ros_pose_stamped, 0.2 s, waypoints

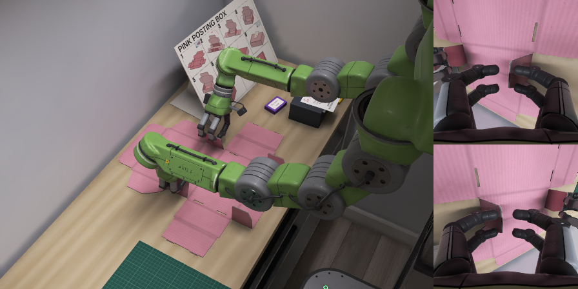R 611 -86 64, 0 47 -88, 0 88 47, 21, tips 18 -19 131, 18 19 130, -18 19 130, -18 -22 132. L 612 82 64, 0 -47 -88, 0 88 -47, 21, tips 18 19 131, 18 -18 130, -18 -19 130, -18 23 132. Base. Camera 24 890 1287, 34 -58 -74, -87 -50 0
right_pose: {position: {x: 0.6107, y: -0.0863, z: 0.0645}, orientation: {x: -0.002, y: -0.971, z: -0.241, w: 0.001}}
right_gripper: {position: 0.0212}
right_thumb: {thumb_x: 0.0185, thumb_y: -0.0187, thumb_z: 0.1306}
right_index: {index_x: 0.0184, index_y: 0.0186, index_z: 0.1303}
right_middle: {middle_x: -0.0184, middle_y: 0.0185, middle_z: 0.1303}
right_ring: {ring_x: -0.0184, ring_y: -0.0224, ring_z: 0.1322}
left_pose: {position: {x: 0.6123, y: 0.0816, z: 0.0638}, orientation: {x: -0.001, y: -0.970, z: 0.242, w: 0.002}}
left_gripper: {position: 0.0209}
left_thumb: {thumb_x: 0.0184, thumb_y: 0.0190, thumb_z: 0.1308}
left_index: {index_x: 0.0184, index_y: -0.0178, index_z: 0.1303}
left_middle: {middle_x: -0.0184, middle_y: -0.0186, middle_z: 0.1302}
left_ring: {ring_x: -0.0184, ring_y: 0.0227, ring_z: 0.1324}
base: {forward: 0.0000, left: 0.0000, turn_left: 0.000}

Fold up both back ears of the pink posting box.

right_pose: {position: {x: 0.6112, y: -0.0783, z: 0.0597}, orientation: {x: -0.001, y: -0.966, z: -0.258, w: -0.003}}
right_gripper: {position: 0.0194}
right_thumb: {thumb_x: 0.0184, thumb_y: -0.0184, thumb_z: 0.1301}
right_index: {index_x: 0.0184, index_y: 0.0182, index_z: 0.1304}
right_middle: {middle_x: -0.0184, middle_y: 0.0182, middle_z: 0.1304}
right_ring: {ring_x: -0.0184, ring_y: -0.0181, ring_z: 0.1307}
left_pose: {position: {x: 0.6122, y: 0.0757, z: 0.0590}, orientation: {x: -0.002, y: -0.965, z: 0.261, w: 0.001}}
left_gripper: {position: 0.0201}
left_thumb: {thumb_x: 0.0184, thumb_y: 0.0179, thumb_z: 0.1307}
left_index: {index_x: 0.0184, index_y: -0.0181, index_z: 0.1304}
left_middle: {middle_x: -0.0184, middle_y: -0.0176, middle_z: 0.1302}
left_ring: {ring_x: -0.0184, ring_y: 0.0181, ring_z: 0.1311}
base: {forward: 0.0001, left: 0.0002, turn_left: 0.000}
